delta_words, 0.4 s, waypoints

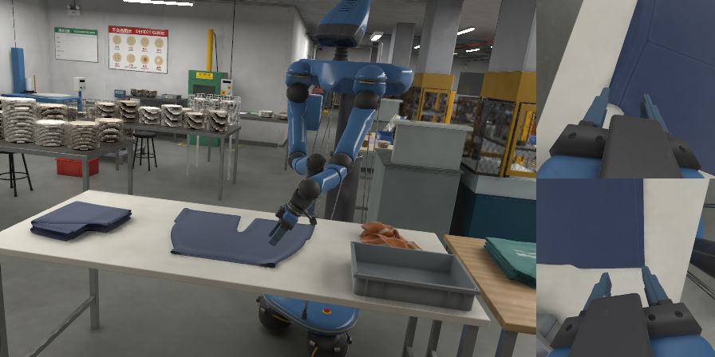R 238 596 1789, 0 100 0, 8 0 100, 56. L 65 590 1422, -50 87 1, 1 0 100, 56. Base. Camera 687, 2 25 97, 100 -8 0

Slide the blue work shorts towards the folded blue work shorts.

R down 50 away 1 L down 51 away 2 B500500500
